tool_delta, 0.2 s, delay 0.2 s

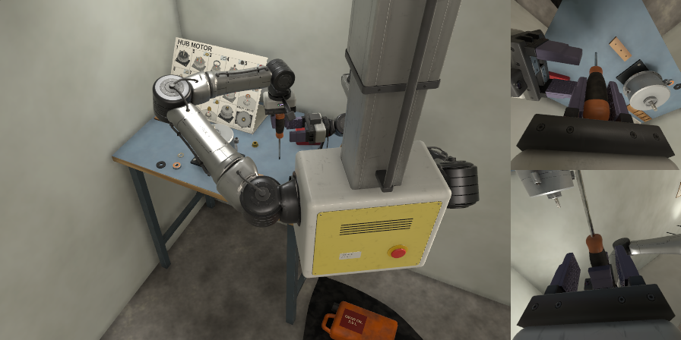R 80 914 1128, -99 0 -10, 10 0 -99, 56. L 41 874 1124, 0 100 1, -100 0 -10, 29. Base. Camera 1922, -3 69 72, 100 4 0

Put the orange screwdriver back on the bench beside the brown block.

R500500535500500500500 L500500500500500500494 B500500500
